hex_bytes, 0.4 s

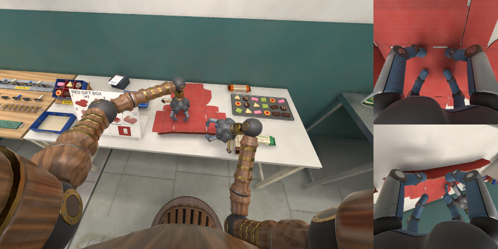R 158 722 457, -43 79 44, -60 -61 51, 70, tips 0 -45 179, 45 0 179, 0 45 179, -45 0 179. L -46 812 649, 0 100 0, -68 0 74, 70, tips 0 45 179, 45 0 179, 0 -45 179, -44 0 179. Base. Head 5 55. Camera 1683, 0 82 57, 100 0 0

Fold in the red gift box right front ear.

6DA6DF8E068D930772A408008008008008008008008008008008008007FC7FC800800800800A25800800800800800800800800800800800800800800800800800
